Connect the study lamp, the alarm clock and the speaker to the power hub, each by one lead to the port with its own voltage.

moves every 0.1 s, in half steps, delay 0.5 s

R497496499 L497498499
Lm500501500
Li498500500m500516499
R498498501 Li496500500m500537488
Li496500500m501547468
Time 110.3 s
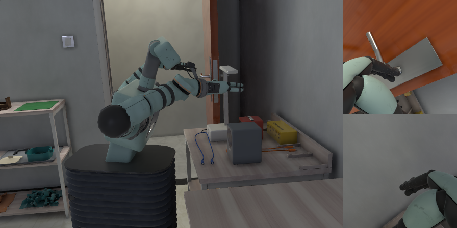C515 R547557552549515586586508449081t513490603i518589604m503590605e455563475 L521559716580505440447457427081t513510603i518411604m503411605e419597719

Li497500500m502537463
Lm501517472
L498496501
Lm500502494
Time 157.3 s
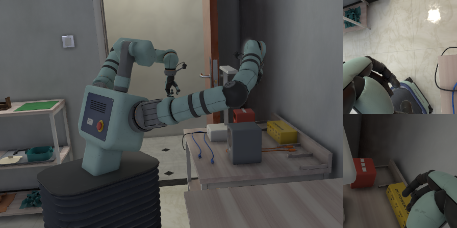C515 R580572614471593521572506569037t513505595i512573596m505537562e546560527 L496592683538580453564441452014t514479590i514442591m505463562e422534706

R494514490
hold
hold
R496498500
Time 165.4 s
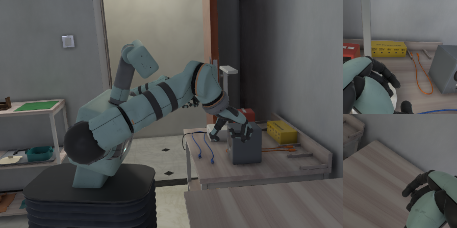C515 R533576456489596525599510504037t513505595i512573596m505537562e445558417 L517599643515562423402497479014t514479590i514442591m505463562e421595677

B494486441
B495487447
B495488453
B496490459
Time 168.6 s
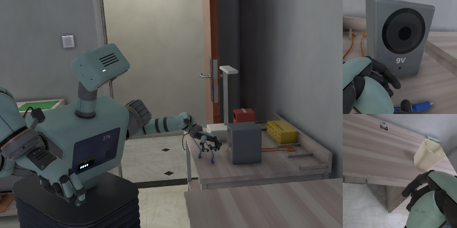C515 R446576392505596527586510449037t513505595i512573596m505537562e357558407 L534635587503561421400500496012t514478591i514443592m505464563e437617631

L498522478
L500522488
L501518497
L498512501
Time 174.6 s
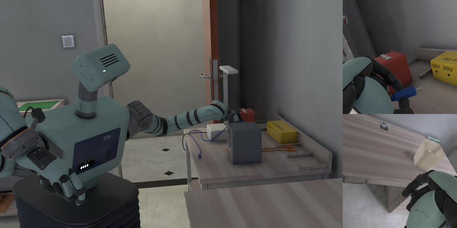C515 R446576392505596527586510449037t513505595i512573596m505537562e357558407 L577622638558579517483532407002t514473590i516456592m505462552e480618631

L560540550
L548538534
L533534516
L519524505
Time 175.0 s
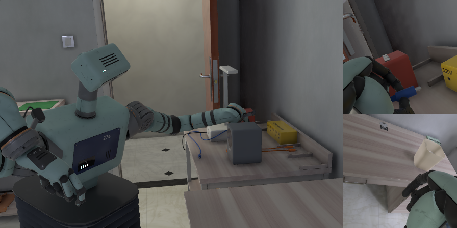C515 R446576392505596527586510449037t513505595i512573596m505537562e356558407 L587626648551580531499537407002t515473590i516456592m505462552e494614627

Lt502491496i502510493
Lt500494498i501508496
Li501507496
Lt500493497i502508495
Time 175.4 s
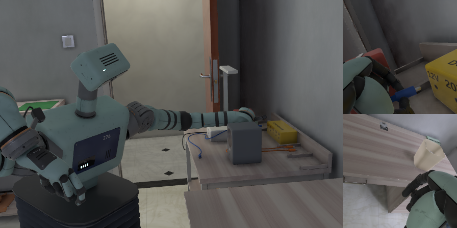C515 R446576392505596527586510449037t513505595i512573596m505537562e356558407 L602636661550581532500537407002t515474590i516456592m505462552e505609622

Lt500494498i501507496
hold
hold
Lt501494498
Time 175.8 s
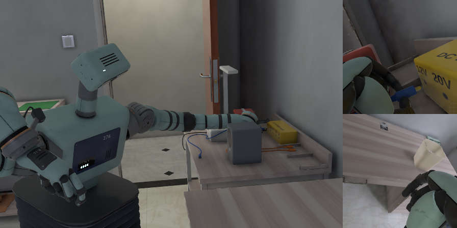C515 R446576392505596527586510449037t513505595i512573596m505537562e356558407 L605639661550580532500537407002t515474590i516455592m505462552e508609619

hold
L500496500500498496500
L502496499500498488500
L502498496500498484500
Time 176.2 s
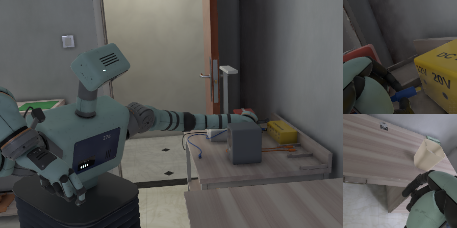C515 R446576392505596527586510449037t513505595i512573596m505537562e356558407 L605639661550580532500537407003t514474591i516455593m505462552e508609619

L503496498501498483500t501493497
L504496500502498487500t501492497i502509495
L504498500t501491496i502510494
L503498501t501490496
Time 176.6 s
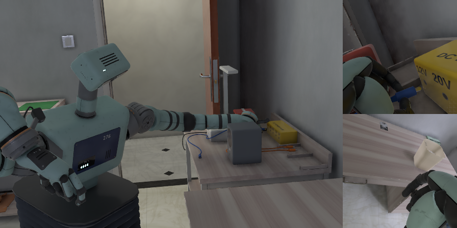C515 R446576392505596527586510449037t513505595i512573596m505537562e356558407 L605639661551580533501537407003t514474591i516455593m505462552e508610619

L504496502t501493498i502507496
L505496501t501492497i501508495
L505498501t501491496i500509494
L505498501t502490496i499510494
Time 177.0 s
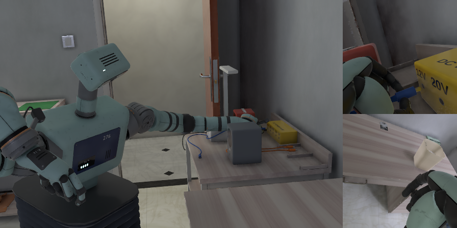C515 R446576392505596527586510449037t513505595i512573596m505537562e356558407 L606638661559573534506538408003t514474591i516455592m505462552e508611619

Lt503489495i498510494
Lt503488495i499511493
Li502511493
hold
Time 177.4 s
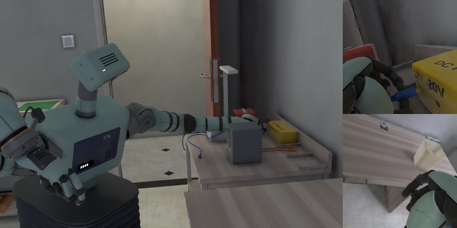C515 R446576392505596527586510449037t513505595i512573596m505537562e356558407 L607638661559573534507538408003t514474591i519456592m505462552e509611618

hold
L496496500
L490496499
L488498500
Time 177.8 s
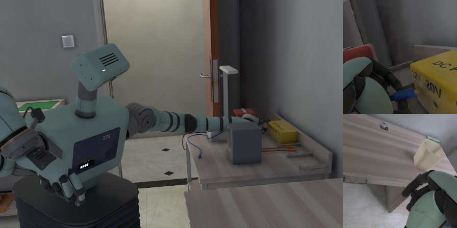C515 R446576392505596527586510449037t513505595i512573596m505537562e356558407 L608639661559573534507538408002t512474590i516456592m505462552e509611617

L488498500t504492496i502509495
Lt503494498i501506497
hold
hold
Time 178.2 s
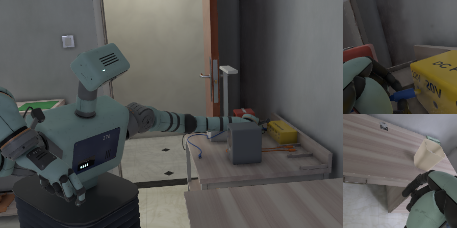C515 R446576392505596527586510449037t513505595i512573596m505537562e356558407 L608638661559573534507538408002t512473590i516456591m505462552e509611618

hold
hold
L497494499
L498494497
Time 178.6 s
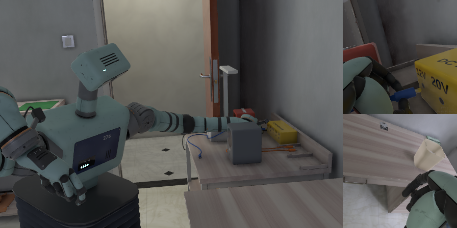C515 R446576392505596527586510449037t513505595i512573596m505537562e356558407 L606639661559573534507538408002t513474590i516456592m505462552e507612619

hold
hold
hold
L498496504499492498500
L498496504500486496500
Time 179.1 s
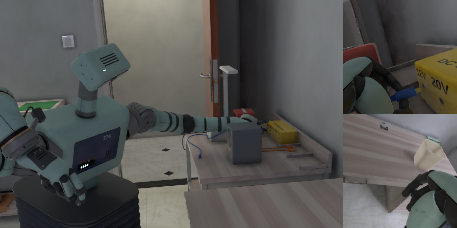C515 R446576392505596527586510449037t513505595i512573596m505537562e356558407 L606639661559573534507538408002t513474591i516456592m505462552e507612619

L501496502
L503496501
L503494501
L503494501
L503496501
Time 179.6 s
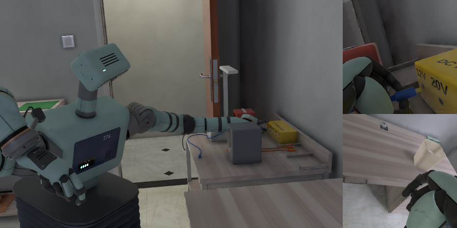C515 R446576392505596527586510449037t513505595i512573596m505537562e356558407 L606639661559573534507537408002t513474591i516456592m505462552e508612618

L504498500
hold
Lt502493497i502508495
Lt502492496i502509494
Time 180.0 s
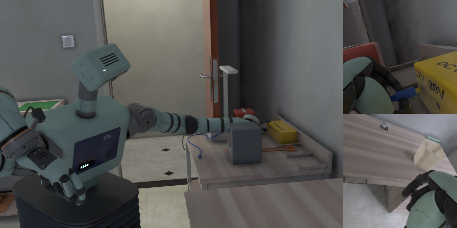C515 R446576392505596527586510449037t513505595i512573596m505537562e356558407 L607638661558572537513537408002t513474591i516456592m505462552e510612616

Lt502490496i502510494
L501496502500498500500t503488494i503512492
L503496501501494497500t503485493i503515490
L506498499500492496500t503484492
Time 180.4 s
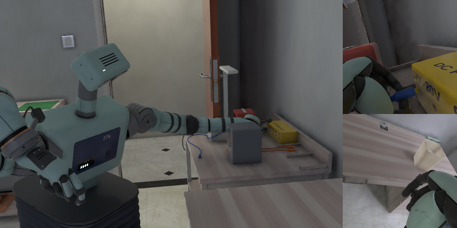C515 R446576392505596527586510449037t513505595i512573596m505537562e356558407 L608638661558572538513537408002t513474591i516456592m505462552e511612615

L509498499500492496500
L509496499501492497500
L512496500
L512498500
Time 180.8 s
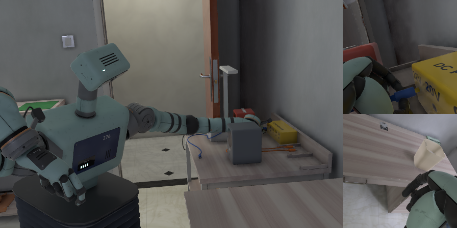C515 R446576392505596527586510449037t513505595i512573596m505537562e356558407 L608638661558572538514537408002t513474590i516456592m505462552e512612615

L510498501499500498500
hold
L503498501499506503500
L496496500500510504500
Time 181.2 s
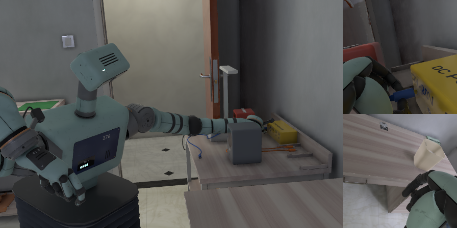C515 R446576392505596527586510449037t513505595i512573596m505537562e356558407 L609638661557571542520537409001t512473590i516457592m505462552e515612611

L496496500499508503500
L497496499
Lt504486494i503514491
Lt504485493i503515490
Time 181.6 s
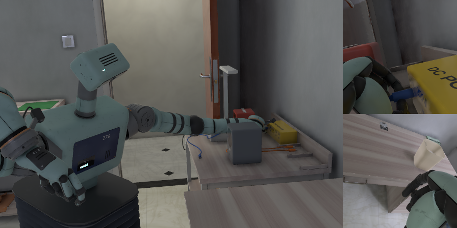C515 R446576392505596527586510449037t513505595i512573596m505537562e356558407 L610638662557570542521537409001t511473590i516457592m505462552e517611610

hold
Lt503490496i502508494m500500502
Lt502499499i499495498m500501506
Lt502506500i499486499m500502507
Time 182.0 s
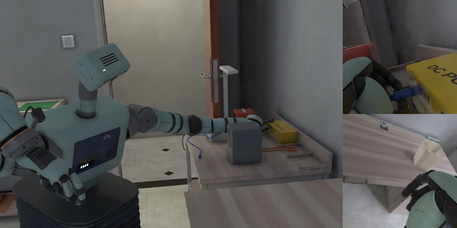C515 R446576392505596527585510449037t513505595i512573596m505537562e356558407 L610639661558572539515537408001t512473590i516456592m505462552e514611612

Lt502507501i498485500m500500509
Lt502508500m500500507
Lt500504500i499496500m500499506
Lt500501500m500499505
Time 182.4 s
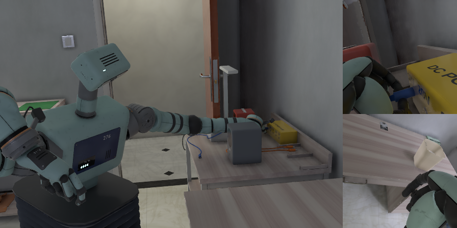C515 R446576392505596527586510449037t513505595i512573596m505537562e356558407 L610638661558572539515537408001t512473590i516456592m505463553e514611612

Lt500499500
hold
Lt500499500m500500499
hold
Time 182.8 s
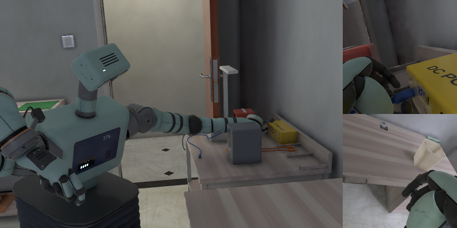C515 R446576392505596527586510449037t513505595i512573596m505537562e356558407 L610638661558572539515537408016t514481591i514441592m505464561e514611612

Lm500500498
hold
Lm500501498
L496494500
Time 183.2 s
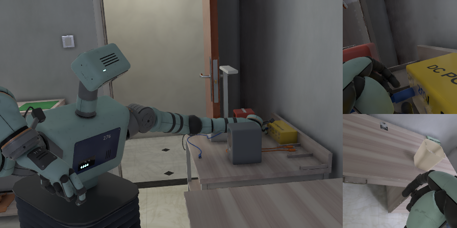C515 R446576392504596527586510449037t513505595i512573596m505537562e356558407 L610639661558572539515537408016t514481590i514441591m505463565e514611612

L490484499e493494511
L483472499
L474458499
L468444498499500498500t500503500i500497500
L469426495498500497500t499509500i499492500
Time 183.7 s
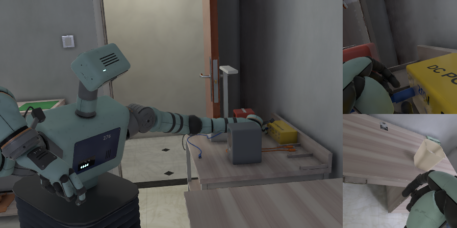C515 R446576392505596527586510449037t513505595i512573596m505537562e356558407 L610638661558572539515537408015t514480591i514441591m505463563e514611612

L470416488494502494500t499513503i499486504
L448432471491504493500t499512505i499488505e456506531
L422458455491504493500t499508504e437534528
L408478450490504492500e431554517
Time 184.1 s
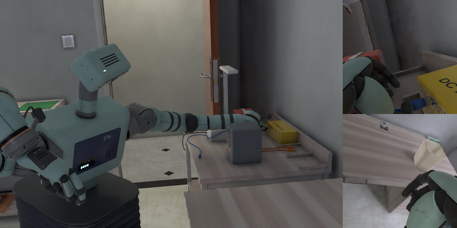C515 R446576392505596527586510449037t513505595i512573596m505537562e356558407 L606632661558572539515537408015t514480591i514441591m505464562e510610617

L405490449490502492500e432560508
L403496450491502493500e434560499
L402500456491504493500e430558492
L396504466490504492500e424554489
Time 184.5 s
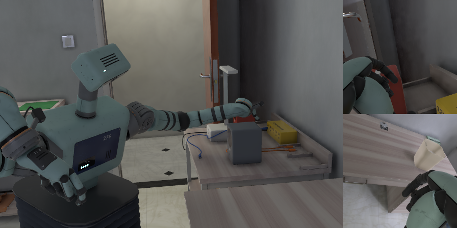C515 R446576392504596527586510449037t513505595i512573596m505537562e356558407 L597617656562571534514532406035t513493594i513427596m505464562e502610624

L393508477489502493500e415546490
L392512490490502494500e404534492
L392514501490502494500e390522491
L393518515489504493500e376508490
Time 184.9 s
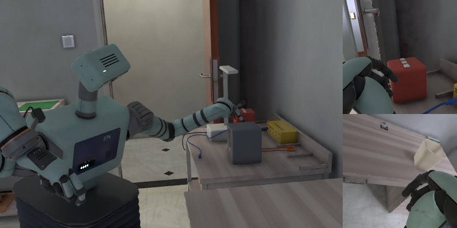C515 R446576392504596527586510449037t513505595i512573596m505537562e357558407 L576615645567569527513525404038t513495595i513426596m505464562e486622627

L395520527489504493500e365494485
L398524535490504494500e361484473
L402526539491504493500e366478458
L419538543490504492500e391482449
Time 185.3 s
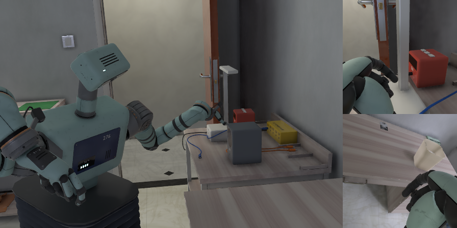C515 R446576392505596527586510449037t513505595i512573596m505537562e356558407 L556617640572567521512518402038t513495595i513426596m505464562e466632625

L445552544490504492500e427492451
L496554533491502493500
L541550518492502495500
L552538509493502497500
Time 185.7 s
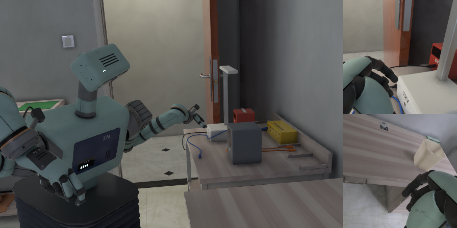C515 R446576392505596527586510449037t513505595i512573596m505537562e357558407 L530622646576564513509509401038t513495595i513426596m505464562e436631622

L540524504496502498500
L520512502
hold
hold
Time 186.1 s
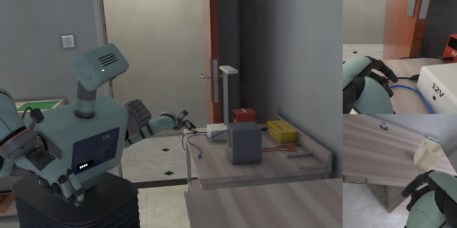C515 R446576392505596527586510449037t513505595i512573596m505537562e357558406 L524633653580560507507502400038t513495595i513426596m505464562e420630613

hold
hold
hold
L499498503
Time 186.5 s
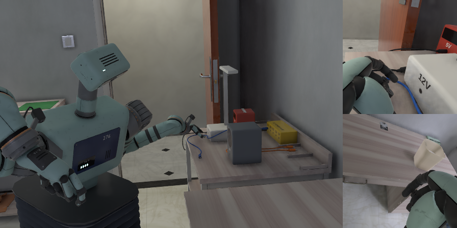C515 R446576392505596527586510449037t513505595i512573596m505537562e357558407 L531638654581559505506500400038t513495595i513426596m505464562e427634614

L500500504
hold
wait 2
L505498501
L513498502
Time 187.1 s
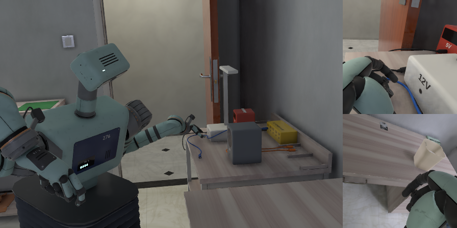C515 R446576392505596527586510449037t513505595i512573596m505537562e357558407 L531638654581559505506500400038t513495595i513426596m505464562e427634614

L520498502
L527498503
L527498503
L525498504
L534500503
